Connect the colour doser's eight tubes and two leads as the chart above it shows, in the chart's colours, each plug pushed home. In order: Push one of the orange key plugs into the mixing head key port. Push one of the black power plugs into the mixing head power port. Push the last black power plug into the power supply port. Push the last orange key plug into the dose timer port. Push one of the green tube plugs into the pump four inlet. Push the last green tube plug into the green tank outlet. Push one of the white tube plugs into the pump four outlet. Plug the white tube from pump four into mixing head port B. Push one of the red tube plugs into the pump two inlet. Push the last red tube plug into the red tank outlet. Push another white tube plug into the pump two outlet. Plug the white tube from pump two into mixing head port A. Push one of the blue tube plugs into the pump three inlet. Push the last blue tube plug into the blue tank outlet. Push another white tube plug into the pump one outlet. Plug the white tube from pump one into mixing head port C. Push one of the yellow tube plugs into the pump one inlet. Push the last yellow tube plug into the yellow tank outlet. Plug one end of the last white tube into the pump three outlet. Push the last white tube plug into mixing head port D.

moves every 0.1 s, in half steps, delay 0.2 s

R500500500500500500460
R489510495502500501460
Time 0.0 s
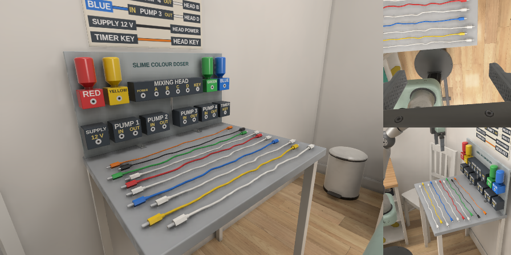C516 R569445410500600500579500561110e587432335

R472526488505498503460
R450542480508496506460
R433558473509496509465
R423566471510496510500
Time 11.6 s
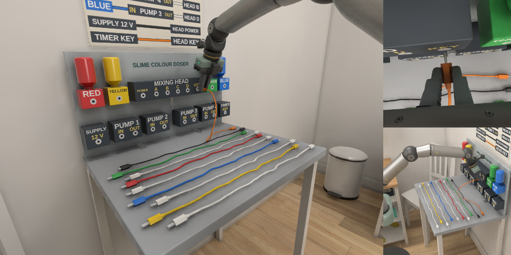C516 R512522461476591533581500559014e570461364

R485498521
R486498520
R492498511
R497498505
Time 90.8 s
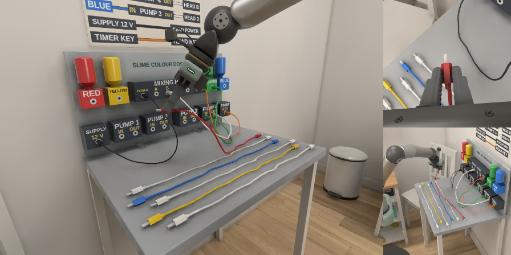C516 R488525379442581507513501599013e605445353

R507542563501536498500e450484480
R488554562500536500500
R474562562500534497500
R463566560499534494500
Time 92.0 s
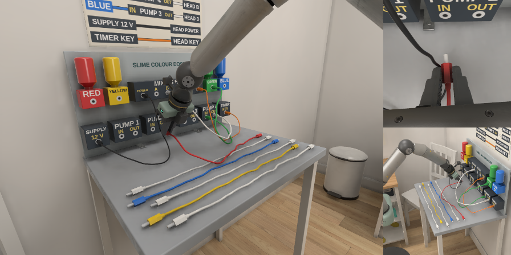C516 R474554418462581545577501563013e557454350

hold
hold
hold
hold
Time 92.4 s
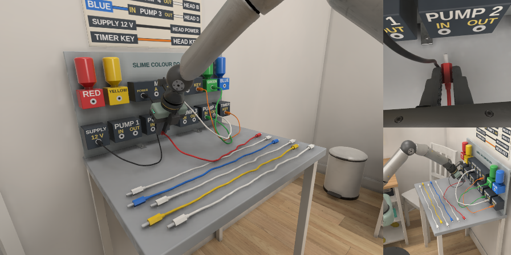C516 R472554420464581546579500561013e555456351

hold
hold
hold
hold
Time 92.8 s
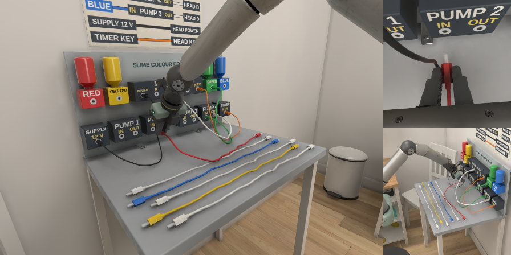C516 R472554420464581546579500561013e556456350

R489500516
R478500531498502499500
R476502534e496534534
R478500528
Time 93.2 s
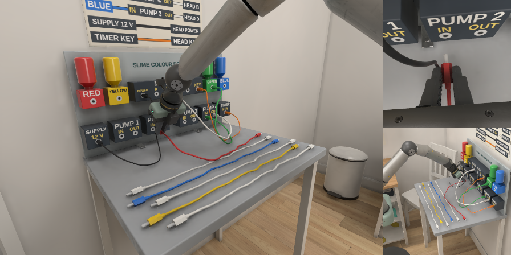C516 R470554423464581546579500561013e555459353

R481500523
R485500521
R484500523
R482500522
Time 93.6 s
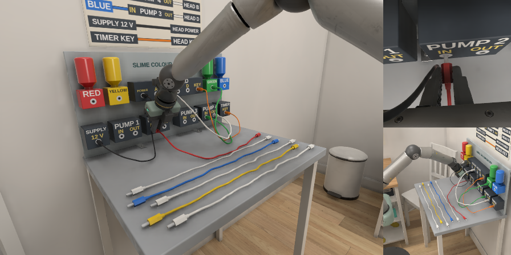C516 R466554429465582545579500561013e554464358

R486500520
R492500511
R498500503503500502500
R502500497
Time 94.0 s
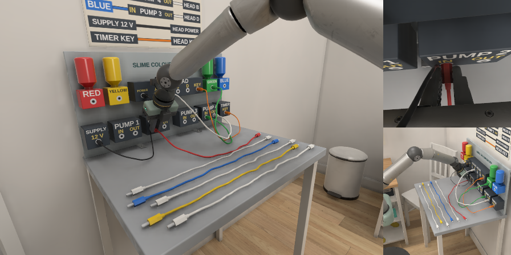C516 R465554430465583545579500561014e554466360

R503500495
hold
hold
hold
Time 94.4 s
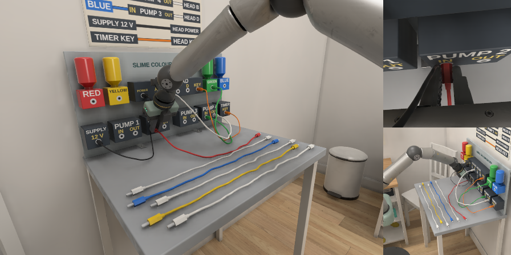C516 R465554430464581546579500561013e553465358

R503498495500500500513
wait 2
R500500500
hold
R505488493500504500500
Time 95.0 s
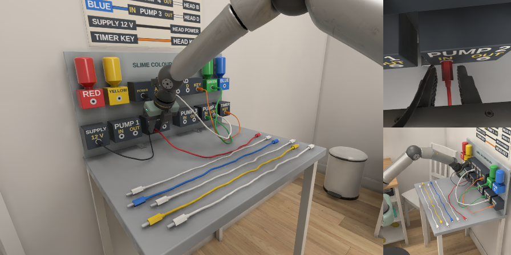C516 R465554429464581546579500561026e554465358

R513472485500510500500
R526454467498516499500
R538446449498520499500
R548442438500524500500
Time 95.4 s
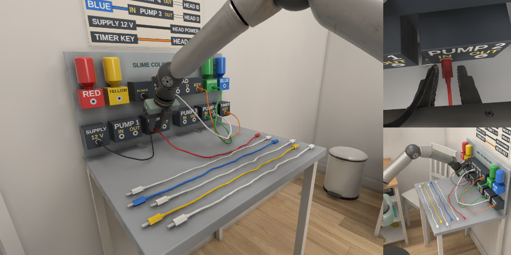C516 R467550426467581548582500557026e554459353

R554446433500526497500e525436430
R560450435500528497500
R567450439498528499500
R576452453498530499500
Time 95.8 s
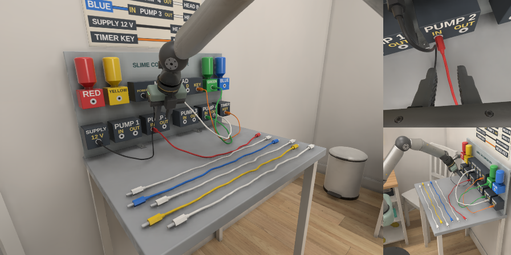C516 R478537413477582553591500541026e560444337

R589458474498530499500
R596470499498530499500
R600480521498530499500
R600494535497528498500
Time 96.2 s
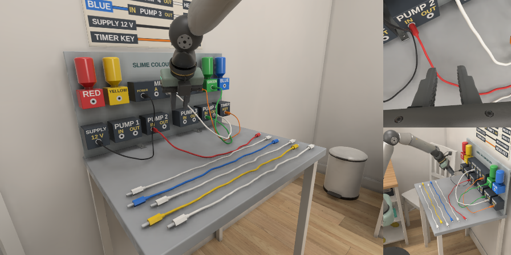C516 R496527404488582556598501519026e569435325

R597504543498528499500
R593512548498528499500
R591516551498528499500
R591518554500528500500
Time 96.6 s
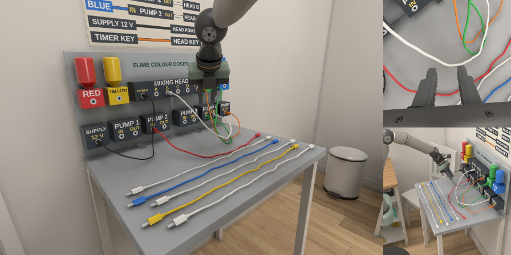C516 R518527412501583556600500497026e574433325

R590518553500526500500
R588520552498526499500e510510531
R588520552498528499500e509512536
R587524553500528500500
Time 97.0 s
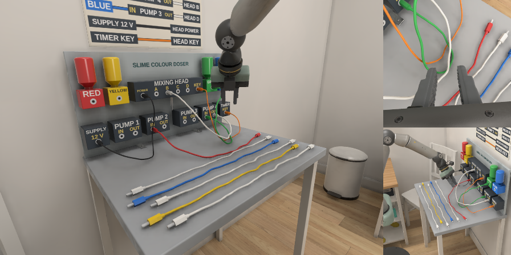C516 R538531424513583554597500477026e576435330

R581530552500528500500
R571544549500528500500
R558560543500530500500
R538574534500528500500
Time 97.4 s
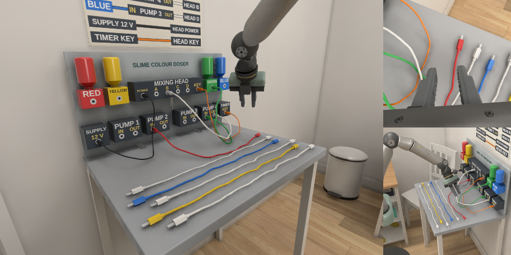C516 R557537435524584549590500456026e576439340

R516582526500524500500
R506576519500520500500
R502562514500516500500
R500538507500510500500
